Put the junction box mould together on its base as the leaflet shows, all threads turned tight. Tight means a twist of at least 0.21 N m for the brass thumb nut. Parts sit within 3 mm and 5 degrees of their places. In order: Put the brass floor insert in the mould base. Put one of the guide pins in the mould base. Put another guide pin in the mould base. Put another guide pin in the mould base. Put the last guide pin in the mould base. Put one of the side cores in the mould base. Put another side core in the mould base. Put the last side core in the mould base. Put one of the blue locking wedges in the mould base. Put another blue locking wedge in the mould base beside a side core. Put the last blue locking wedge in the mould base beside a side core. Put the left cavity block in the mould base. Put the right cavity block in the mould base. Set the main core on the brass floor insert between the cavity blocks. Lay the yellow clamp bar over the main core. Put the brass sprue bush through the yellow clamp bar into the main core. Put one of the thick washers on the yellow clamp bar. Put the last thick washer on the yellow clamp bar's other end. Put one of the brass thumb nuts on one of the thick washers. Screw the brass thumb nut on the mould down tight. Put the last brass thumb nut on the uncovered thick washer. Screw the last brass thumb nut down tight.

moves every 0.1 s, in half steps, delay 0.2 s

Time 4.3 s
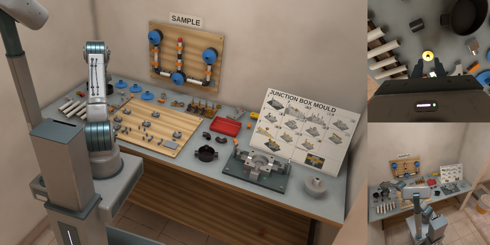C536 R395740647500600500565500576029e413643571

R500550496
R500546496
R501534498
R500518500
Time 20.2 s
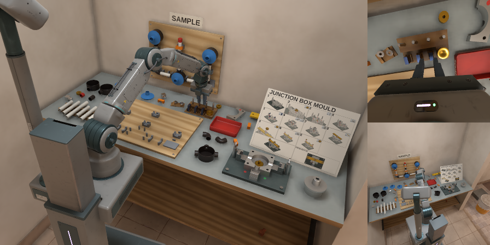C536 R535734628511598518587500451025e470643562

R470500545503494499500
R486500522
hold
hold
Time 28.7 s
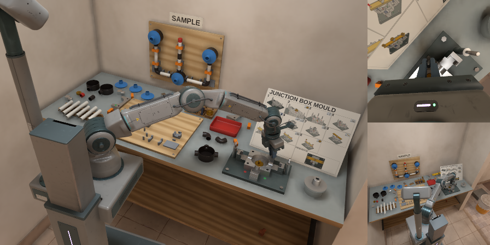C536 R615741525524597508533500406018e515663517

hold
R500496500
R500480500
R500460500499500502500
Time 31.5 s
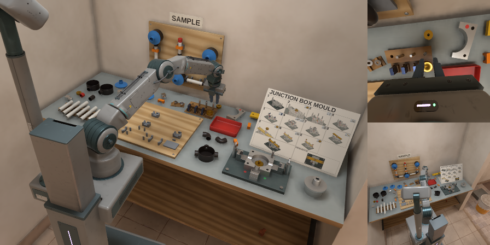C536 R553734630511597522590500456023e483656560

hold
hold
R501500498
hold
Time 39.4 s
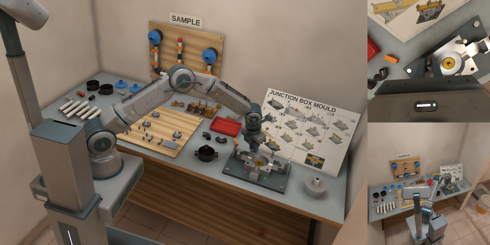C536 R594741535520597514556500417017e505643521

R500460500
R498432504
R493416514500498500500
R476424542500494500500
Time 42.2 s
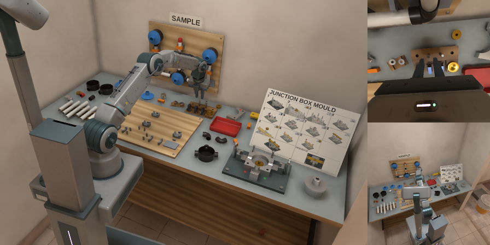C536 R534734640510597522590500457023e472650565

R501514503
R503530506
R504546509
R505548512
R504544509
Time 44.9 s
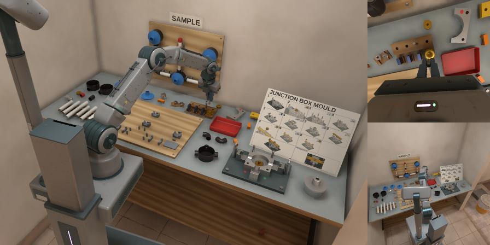C536 R550725614514597520582500443009e477636551

R562494381500520500500
R563494382500520500500
R564494380498520499500
R562494379498520499500
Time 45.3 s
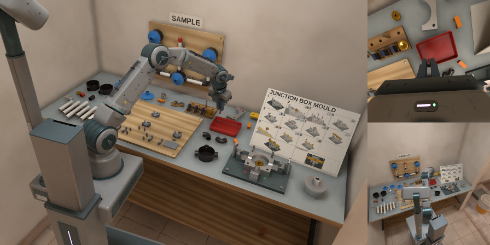C536 R561724592516597518574500433009e480632544

R562494379500520500500
R562494381500520500500
R562494379500520500500
R563494382500520500500
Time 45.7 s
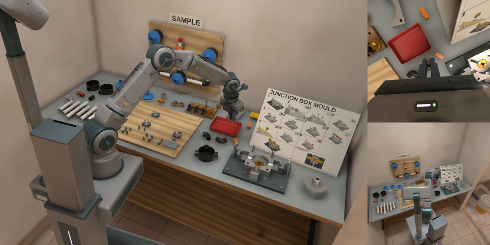C536 R574723565519597515563500422009e488630533

R564494380500520500500
R564494380500520500500
R562494381500520500500
R562496381498520499500
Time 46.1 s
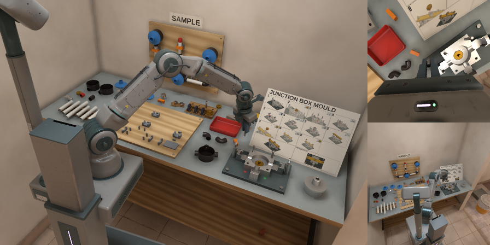C536 R587722541521597513551500414009e495632523

R562500384498518499500
R560508389500518500500
R547534409500516500500
R534560434500512500500
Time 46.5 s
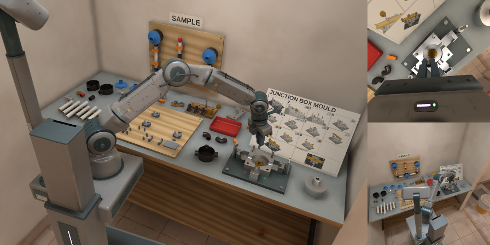C536 R599721517522597509540500408009e504638513

R517566466
R506552488
R499526497
R499510502
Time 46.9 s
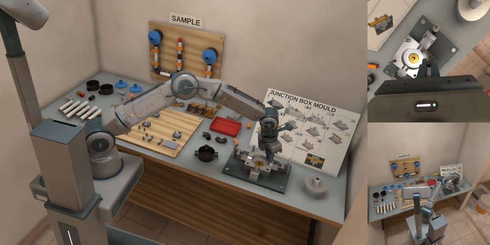C536 R605731505522597508533500406009e509644509

hold
R499500502
hold
hold
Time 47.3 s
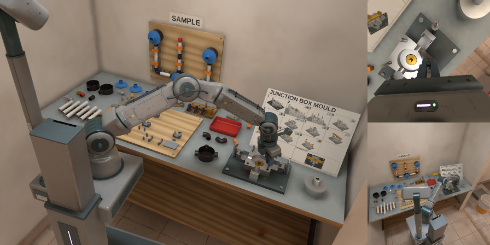C536 R605734505523597508533500406009e510646509

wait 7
R499502497
R499504497
R501506498
R500508500
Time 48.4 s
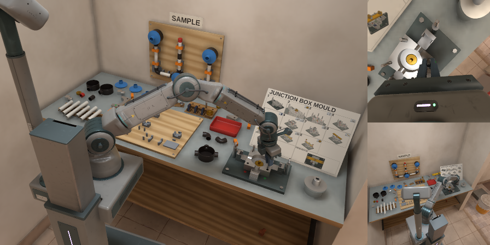C536 R605734505523597508533500406009e510646509

R499510502
R497512501
R500512500
R500514500e503508508
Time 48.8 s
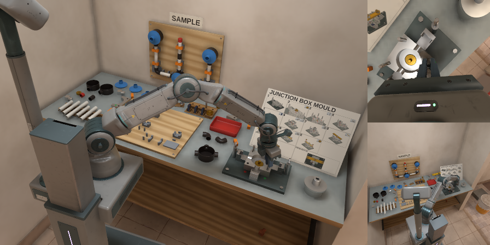C536 R605736505523597508533500406009e510646509

R500512500
R500512500
R499512497
R499512497
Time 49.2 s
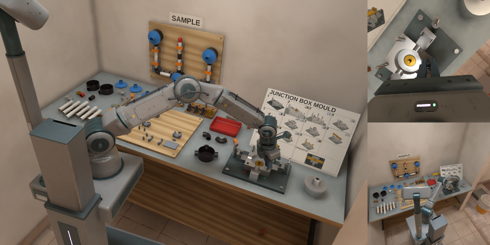C536 R605739505523597508533500406009e511648510

R498510499
hold
hold
R500500500
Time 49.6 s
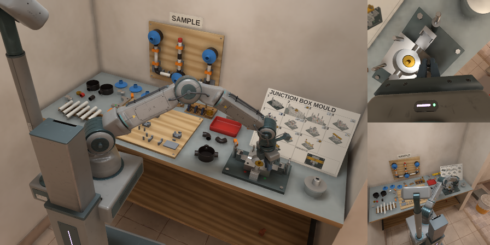C536 R605741505523597508533500406009e511649510

hold
hold
hold
R500500500500500500510
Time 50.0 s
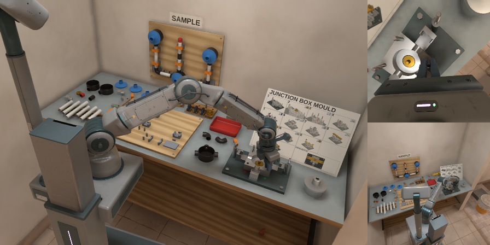C536 R605741505523597508533500406009e512649510

R500500500500500500508
hold
hold
R500496500
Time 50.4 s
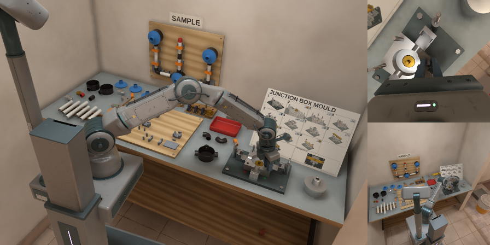C536 R605741505523597508533500406017e512649510

R500480500
R499460502
R498432504
R494418512500498500500
R480422539500494500500
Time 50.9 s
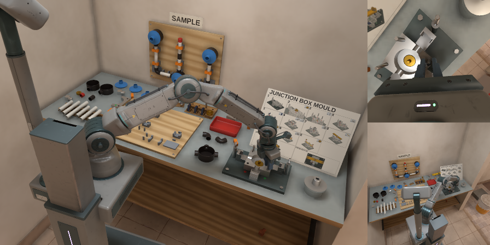C536 R605737505523597508533500406017e511647510

R465444572500488500500
R452474601500482500500
R446498614500480500503
R442510616500480500500
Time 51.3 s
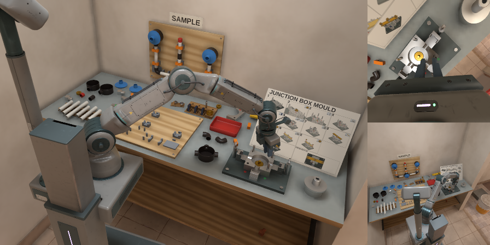C536 R600722515523597509539500408017e503637515

R441512618500480500500
R441512618500478500500
R441514618500478500500
R442512616500480500500
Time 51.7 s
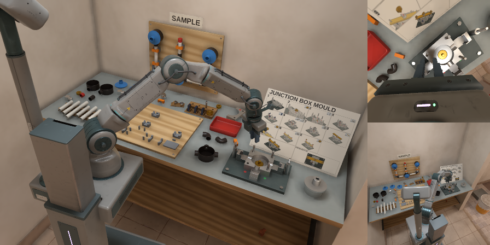C536 R589724538521597512551500414020e495633525

R442510616500480500500
R441512618502480501500
R443512619502480501500
R443512619500480500500e472514553
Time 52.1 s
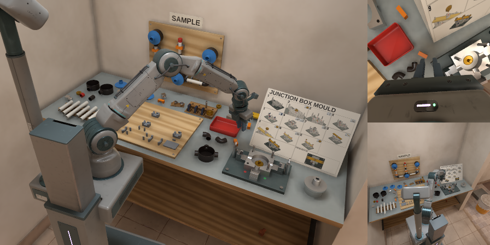C536 R578726562520597515563499423020e489632534

R441512618500478500503e472518553
R441514618500478500500
R442512616500480500500
R442512616500480500500
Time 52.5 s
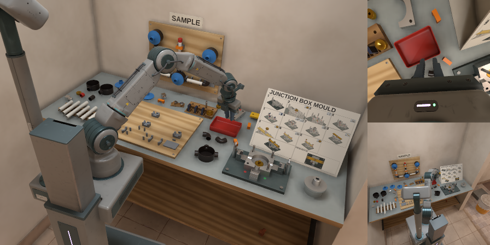C536 R568728583517597518572500431022e485634541

R441512618500480500500
R442512616500478500500
R443512615500480500500
R448512606502482501500
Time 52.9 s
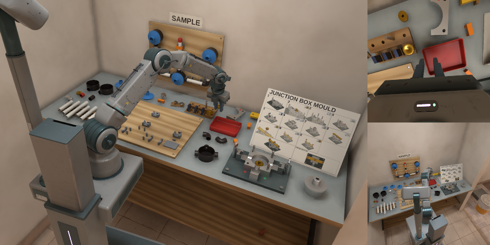C536 R555731610514597520582499443023e480642554

R454510593502484501500
R466508570500486500500
R475506548500490500500
R487502525
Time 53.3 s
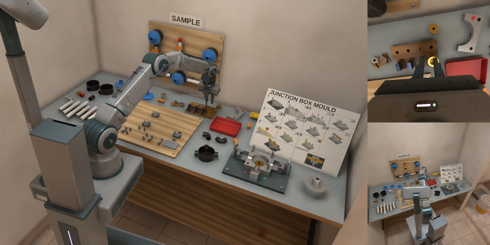C536 R546733630511597522589500454023e478651561

hold
hold
hold
hold
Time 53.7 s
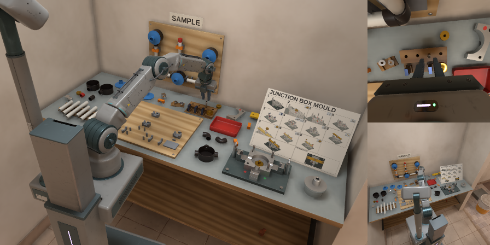C536 R543734635510597522590500457023e478653563

R501514503
R503530506
R504544509
R506546510
R504542509
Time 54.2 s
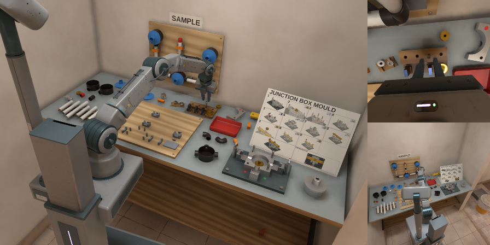C536 R544738636511597522590500457023e479657564

R503536506
R503520504
hold
hold
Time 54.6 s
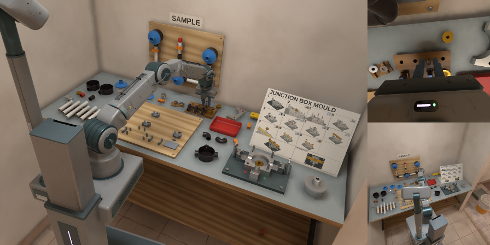C536 R545746638510597522590500457023e480662565

R500500500500500500477
hold
hold
hold
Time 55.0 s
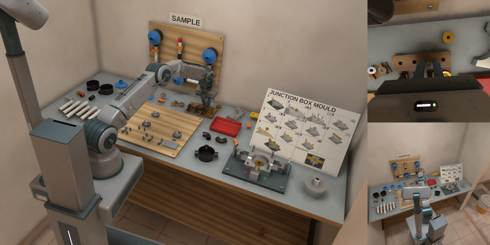C536 R545746638510597522590500457009e481662565

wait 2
R500480500
R500456500
R503426495
R505414482500504500500
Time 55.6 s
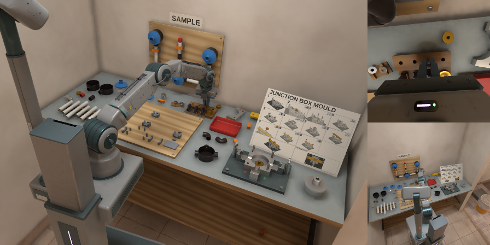C536 R545742638511597522590500457009e480660564

R517420450500510500500
R530438416500516500500
R540464388500520500500
R545482374500522500500e498430452
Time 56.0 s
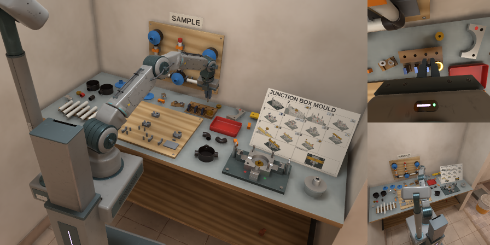C536 R548727629512597522588500452009e478647559

R545492370500524500500
R546492368500524500500
R546492368497524501500
R545492370497524501500
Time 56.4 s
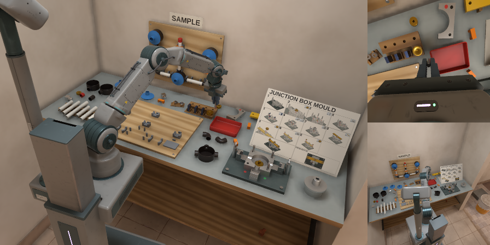C536 R556724603516597520579500438009e479634548

R544492372500524500500
R543494369500524500500
R546492368500524500500
R545492370499524502500
